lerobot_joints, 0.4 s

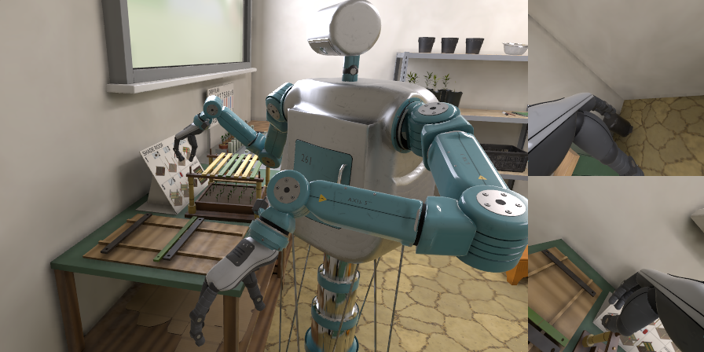R joints -26 32 69 126 41 -96 17, 204 -609 1076, 0 -1 -100, 67 -75 0, 21, tips 16 29 124, 21 65 125, 4 65 125. L joints 70 49 -74 111 43 -75 63, 515 211 1052, 0 0 -100, -100 0 0, 96, tips 15 12 123, 21 -106 124, 4 -106 125. Torso joints 416. Base. Camera 770 628 1456, -57 -76 -32, -80 60 3
{"right_j1.pos": -25.6, "right_j2.pos": 32.4, "right_j3.pos": 69.4, "right_j4.pos": 126.3, "right_j5.pos": 40.5, "right_j6.pos": -95.9, "right_j7.pos": 17.1, "right_grip.pos": 22, "right_thumb_x.pos": 15.6, "right_thumb_y.pos": 28.5, "right_thumb_z.pos": 124.2, "right_index_x.pos": 21.4, "right_index_y.pos": 64.6, "right_index_z.pos": 125.3, "right_middle_x.pos": 4.2, "right_middle_y.pos": 65.4, "right_middle_z.pos": 125.4, "left_j1.pos": 70.2, "left_j2.pos": 49.2, "left_j3.pos": -74.2, "left_j4.pos": 110.9, "left_j5.pos": 43.0, "left_j6.pos": -75.0, "left_j7.pos": 62.6, "left_grip.pos": 100, "left_thumb_x.pos": 15.2, "left_thumb_y.pos": 12.0, "left_thumb_z.pos": 123.1, "left_index_x.pos": 21.2, "left_index_y.pos": -105.7, "left_index_z.pos": 124.2, "left_middle_x.pos": 4.1, "left_middle_y.pos": -106.2, "left_middle_z.pos": 125.3, "t1.pos": 415.7, "forward.pos": 0.0, "left.pos": 0.0, "turn_left.pos": 0.0}

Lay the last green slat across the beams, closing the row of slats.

{"right_j1.pos": -21.6, "right_j2.pos": 23.8, "right_j3.pos": 46.0, "right_j4.pos": 126.6, "right_j5.pos": 22.1, "right_j6.pos": -84.6, "right_j7.pos": 25.6, "right_grip.pos": 22, "right_thumb_x.pos": 15.3, "right_thumb_y.pos": 28.1, "right_thumb_z.pos": 124.2, "right_index_x.pos": 21.4, "right_index_y.pos": 64.5, "right_index_z.pos": 125.4, "right_middle_x.pos": 4.1, "right_middle_y.pos": 65.4, "right_middle_z.pos": 125.6, "left_j1.pos": 70.1, "left_j2.pos": 49.3, "left_j3.pos": -74.1, "left_j4.pos": 110.9, "left_j5.pos": 43.1, "left_j6.pos": -74.9, "left_j7.pos": 62.6, "left_grip.pos": 100, "left_thumb_x.pos": 15.2, "left_thumb_y.pos": 12.0, "left_thumb_z.pos": 123.1, "left_index_x.pos": 21.2, "left_index_y.pos": -105.7, "left_index_z.pos": 124.2, "left_middle_x.pos": 4.1, "left_middle_y.pos": -106.2, "left_middle_z.pos": 125.3, "t1.pos": 415.7, "forward.pos": 0.0, "left.pos": 0.0, "turn_left.pos": 0.0}
